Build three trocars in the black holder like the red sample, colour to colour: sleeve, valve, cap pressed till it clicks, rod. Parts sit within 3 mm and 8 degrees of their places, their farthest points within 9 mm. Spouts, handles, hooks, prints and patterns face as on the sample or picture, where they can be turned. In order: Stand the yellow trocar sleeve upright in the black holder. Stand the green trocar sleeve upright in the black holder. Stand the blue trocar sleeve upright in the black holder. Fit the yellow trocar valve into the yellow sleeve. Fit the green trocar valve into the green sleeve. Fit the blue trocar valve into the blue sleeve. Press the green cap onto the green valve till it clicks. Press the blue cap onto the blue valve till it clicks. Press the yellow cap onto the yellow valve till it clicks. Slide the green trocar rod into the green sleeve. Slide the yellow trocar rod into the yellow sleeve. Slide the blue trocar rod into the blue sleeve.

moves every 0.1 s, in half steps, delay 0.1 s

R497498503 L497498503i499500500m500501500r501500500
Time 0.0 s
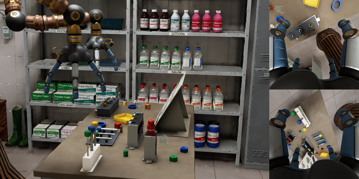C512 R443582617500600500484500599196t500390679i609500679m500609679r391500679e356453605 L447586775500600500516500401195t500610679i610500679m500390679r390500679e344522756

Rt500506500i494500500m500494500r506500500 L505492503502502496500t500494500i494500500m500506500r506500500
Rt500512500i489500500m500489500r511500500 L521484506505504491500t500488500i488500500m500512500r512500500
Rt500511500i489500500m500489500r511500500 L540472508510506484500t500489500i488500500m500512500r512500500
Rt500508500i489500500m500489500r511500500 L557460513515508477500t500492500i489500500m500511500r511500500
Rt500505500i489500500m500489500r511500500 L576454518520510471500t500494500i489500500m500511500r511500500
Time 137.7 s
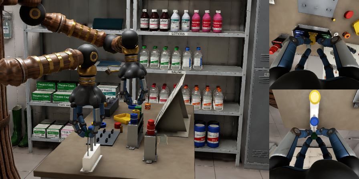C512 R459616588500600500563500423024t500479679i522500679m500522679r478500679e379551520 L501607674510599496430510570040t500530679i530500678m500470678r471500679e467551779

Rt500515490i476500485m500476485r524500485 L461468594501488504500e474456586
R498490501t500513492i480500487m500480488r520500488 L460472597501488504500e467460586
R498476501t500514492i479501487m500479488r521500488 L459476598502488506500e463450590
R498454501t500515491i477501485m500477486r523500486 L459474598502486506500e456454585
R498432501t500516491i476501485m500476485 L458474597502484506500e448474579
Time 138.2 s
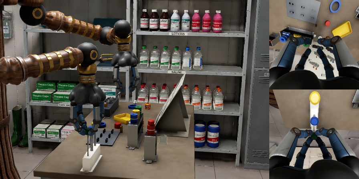C512 R459614588500600500563500423020t500481678i519500678m500520678r480500678e379550520 L491597699508600497423508563040t500530679i530500678m500470678r471500679e458541803

R509422511r524500485e539458497 L458474597502484506500e443480575
R530426530e568434501 L460474597502486506500e440450578
R549440548e591422511 L460476597502486506500e434444577
R562456560e602446527 L459478598501486507500e423468570
R568468568e603474540 L462482593501486504500e421488562
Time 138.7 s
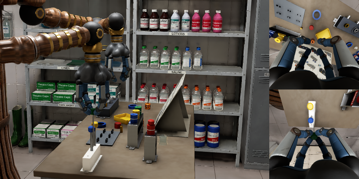C512 R463596592500600500563500423020t500481678i519500678m500520678r480500678e392535520 L480590725505600499415505552040t500530679i530500678m500470678r471500679e441530826

R570474567e599484548 L465488583501488504500e425494551
R568476568e591488552 L471500562501490504500
R567476569e587488556 L482512535503492503500
R564478572e585484560 L491514515503494503500
R559478576e579486562
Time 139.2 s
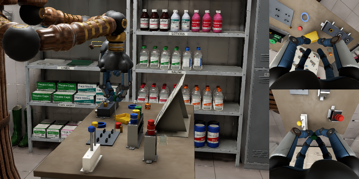C512 R485587613499600500563500423020t500481678i519500678m500520678r480500678e419529533 L471588747501600500409501541040t500530679i530500678m500470678r470500679e422529839

R552476579e574486566
R544476583e569482565
R535476587e565486571
R529476592502500499500e561490574
R522476593e556488575
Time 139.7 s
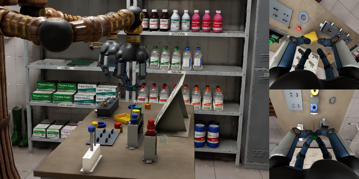C512 R499581636499600500563500423020t500481678i519500678m500520678r480500678e440524552 L471589748500600500408500540040t500530679i530500678m500470678r470500679e422530839

R515478594e552486576
R510478595e548486577
R506476596e543486578
R502480597e539490579
R502482597e536488582
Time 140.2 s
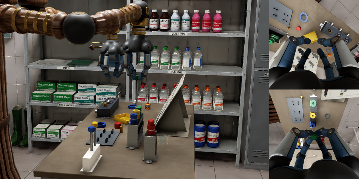C512 R504575664499600500563500422020t500481678i519500678m500520678r480500678e454520573 L471589748500600500408500540040t500530679i530500678m500470678r470500679e422529839

R499490591e530490578
R501500580e523498569
R500512557e514506548
R497520525
R497518503
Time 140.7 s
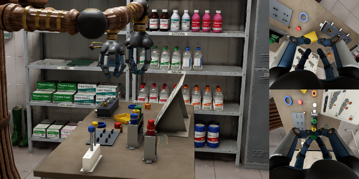C512 R505574687499600500563500422020t500481678i519500678m500520678r480500678e461517593 L471589748500600500408500540040t500530679i530500678m500470678r470500679e422529839

hold
hold
R497498500502500499500
R497498500
hold
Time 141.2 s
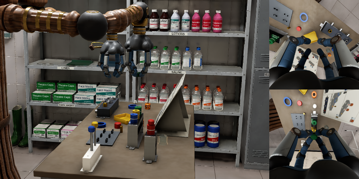C512 R505577688500600501563501422020t500481678i519500678m500520678r480500678e461519593 L471589748500600500408500540040t500530679i530500678m500470678r470500679e422529839

hold
R498498494 L498498494
hold
R496498495
hold
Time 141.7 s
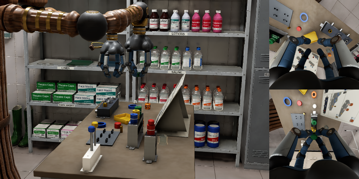C512 R505577687500600501563501422020t500481678i519500678m500520678r480500678e461519593 L471589747500600500408500540040t500530679i530500678m500470678r470500679e422529839

hold
R499508498
R499520498500500497500
R497526500
R496528498
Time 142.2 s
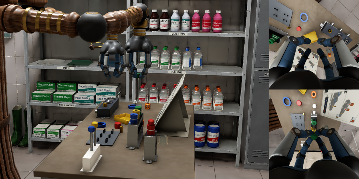C512 R505579687501600501563500422020t500481678i519500678m500520678r480500678e461521592 L471589747500600500408500540040t500530679i530500678m500470678r470500679e422529839

R497536497
R499546498e498524504
R497560500e497528503
R497574497e497536505
R497578497t500516490m499476485r524499486
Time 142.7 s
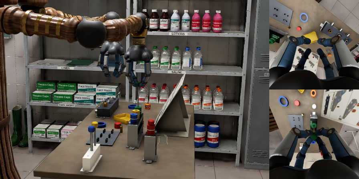C512 R505589688501600501563500423020t500481678i519500678m500520678r480500677e460527592 L470589747500600500408500540040t500530679i530500678m500470678r470500679e422530839

R497576497
R496568498
R496558498t500517490i475500484m499475484r524499485e496528508
R496544498
R497532497
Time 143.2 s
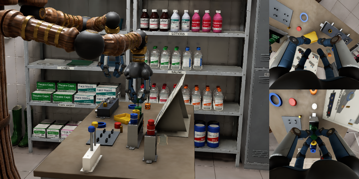C512 R505608687501600501563500422020t500481677i519500678m500520678r480500677e459536593 L471589747500600500408500540040t500530679i530500678m500470678r470500679e422530839

R497518497
Ri474500484r525499485
Rr525500484
Rm499474483
Rt500513492i480500488m499480488r520500489
R497500500t500505498i493500497m500493497r507500497
R497498500t500499500i501500500m500501500r499500500
Rt500499500i501500500m500501500r499500500
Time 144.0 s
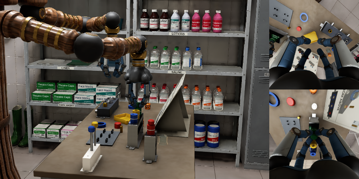C512 R505613687501600501563500422021t500480678i520500678m500520678r479500678e458538593 L471589747500600500408500540040t500530679i530500678m500470678r470500679e422530839

R496498498t500498499i501500499m500501499r499500499
Rt500498499i502500499m500502499r498500499
Rt500496500i503500500m500503500r496500500
Rt500497500i503500500m500503500
R499494498t500498501i504500501m500503501
R499482498t500498501r498500501
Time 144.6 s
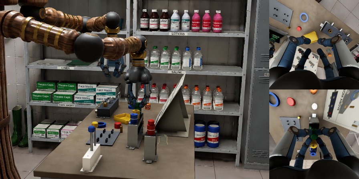C512 R505613687501600501563500423030t500475678i524500678m500524678r475500678e458538593 L471589747500600500408500540040t500530679i530500678m500470678r470500679e422530839

R496466495i503500501m500502501
R490448485t500498501m500502501e503472487
R480438470e499466470
R464452444r499500500
R450474420
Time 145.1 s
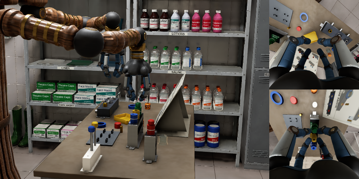C512 R503603684502600501563500423035t500473679i527500679m500527679r473500678e458533588 L471589747500600500408500540040t500530679i530500678m500470678r470500679e422530839

R444490406e461504411
R443496405e456500412
R443498405
R442500408498498504500
R442500408e444502422
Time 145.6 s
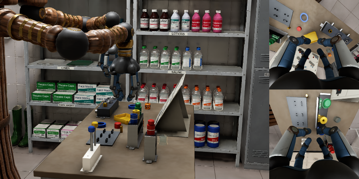C512 R489599660502600501563500423035t500472679i527500679m500527679r472500678e446533563 L471589747500600500408500540040t500530679i530500678m500470678r470500679e422530839

R444498406e438498421
R443498405e431498422
R443500405
R443502405
R444506409
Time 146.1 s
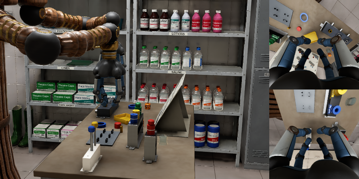C512 R474599635501600501564500423035t500472679i527500679m500527679r472500678e427534540 L471589747500600500408500540040t500530679i530500678m500470678r470500679e422530839

R451514421e426498447
R461524436e437502461
R477528462497500503500
R490526488
R499516498
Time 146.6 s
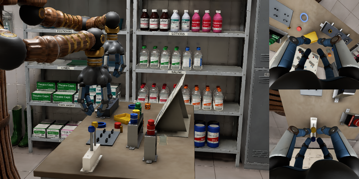C512 R462604616500600501564500423035t500472679i527500679m500527679r472500678e407536527 L470589747500600500408500540040t500530679i530500678m500470678r470500679e422530839

hold
hold
hold
hold
R497498500
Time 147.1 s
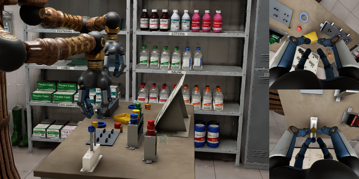C512 R462606615500600500564500423035t500472679i527500679m500527679r472500678e407537527 L471589747500600500408500540040t500530679i530500678m500470678r470500679e422530839

hold
R497500503
hold
hold
hold
R496516498
